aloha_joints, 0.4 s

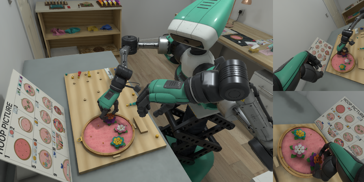R joints 103 17 -87 97 62 -66 49, 534 111 867, 0 0 -100, 81 58 0, 15, tips 17 25 107, 17 66 109, 7 45 62, -10 43 56, -22 42 51. L joints 88 88 -26 99 118 -88 -15, 440 382 1157, 20 -16 -97, -77 59 -26, 12, tips 15 -33 125, 21 -60 125, 4 -60 126, -12 -61 122, -28 -63 109. Torso joints 149. Base. Camera 583 724 1504, -21 -76 -61, -97 22 6
[1.539, 1.543, -0.451, 1.726, 2.051, -1.532, -0.268, 0.12, 0.015, -0.033, 0.125, 0.021, -0.060, 0.125, 0.004, -0.060, 0.126, -0.012, -0.061, 0.122, -0.028, -0.063, 0.109, 1.794, 0.303, -1.518, 1.691, 1.076, -1.159, 0.854, 0.16, 0.017, 0.025, 0.107, 0.017, 0.066, 0.109, 0.007, 0.045, 0.062, -0.010, 0.043, 0.056, -0.022, 0.042, 0.051, 0.149, 0.000, 0.000, 0.000]

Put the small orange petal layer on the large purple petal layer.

[1.539, 1.543, -0.451, 1.725, 2.051, -1.532, -0.268, 0.13, 0.015, -0.033, 0.125, 0.021, -0.060, 0.126, 0.004, -0.060, 0.126, -0.012, -0.061, 0.122, -0.027, -0.063, 0.109, 1.785, 0.303, -1.523, 1.688, 1.067, -1.145, 0.843, 0.00, 0.017, 0.030, 0.104, 0.019, 0.059, 0.106, 0.007, 0.045, 0.062, -0.010, 0.043, 0.056, -0.021, 0.041, 0.051, 0.149, 0.000, 0.000, 0.000]
